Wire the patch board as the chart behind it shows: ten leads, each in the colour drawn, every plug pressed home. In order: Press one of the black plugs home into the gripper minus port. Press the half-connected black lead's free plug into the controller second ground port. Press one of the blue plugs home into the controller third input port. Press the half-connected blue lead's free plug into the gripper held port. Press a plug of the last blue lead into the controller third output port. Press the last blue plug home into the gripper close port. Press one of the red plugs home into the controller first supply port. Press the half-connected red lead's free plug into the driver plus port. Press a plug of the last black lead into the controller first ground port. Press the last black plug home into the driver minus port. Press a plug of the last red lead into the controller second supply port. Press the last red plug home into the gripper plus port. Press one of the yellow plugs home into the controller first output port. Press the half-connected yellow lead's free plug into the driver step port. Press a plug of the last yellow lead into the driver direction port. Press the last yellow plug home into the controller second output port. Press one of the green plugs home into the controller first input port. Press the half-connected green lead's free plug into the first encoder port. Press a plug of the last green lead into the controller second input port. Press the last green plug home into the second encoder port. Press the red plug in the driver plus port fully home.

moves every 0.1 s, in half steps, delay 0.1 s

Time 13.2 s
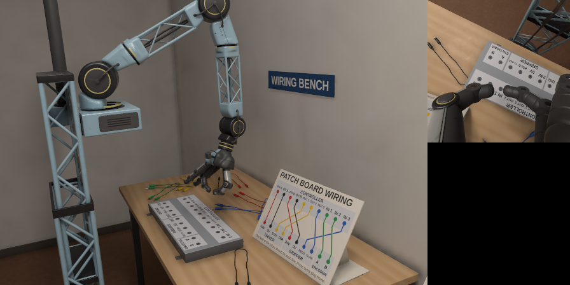C514 R494641603465589469425493566015t500479658i530622659m500518660r470622659e505468627

R545530382487468510500
R545522382486466508500
R544514381486464508500
R544512381484464509500
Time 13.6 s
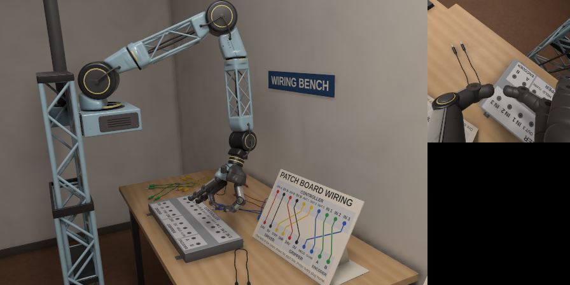C514 R503648577467583454412491547015t500479658i530622659m500518660r470622659e510479624

R546510380483464507500
R544508381483464507500
R542510381483464505500e514566537
R544518385483466505500e515582546
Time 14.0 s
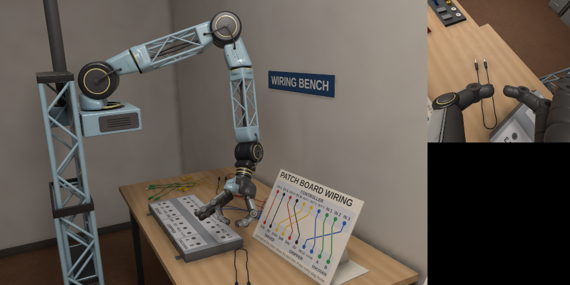C514 R511650554473576441405488528015t500479658i530622659m500518660r470622659e513487624

R537544405486470504500e516606547
R529572426489476500500e516620532
R517594453491484500500e513624516
R509598476495492498500e507618512
